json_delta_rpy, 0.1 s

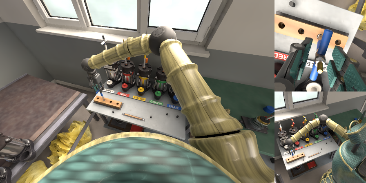R 661 336 205, -1 0 -100, 26 97 0, 40. Base. Camera 127 2 821, 64 2 -77, 3 -100 0

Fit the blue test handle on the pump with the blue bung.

{"arm": {"position": {"x": -0.7, "y": -0.4, "z": -0.7}}}
